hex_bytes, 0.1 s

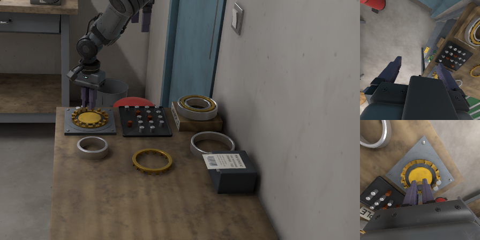R -225 797 1519, 0 100 0, -94 0 33, 15. L -87 603 1821, 0 100 0, 43 0 -90, 94. Base. Camera 1726, 5 48 88, 99 -10 0

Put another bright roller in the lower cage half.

8038BC80D80680178FDC6800800800800800800000800800800
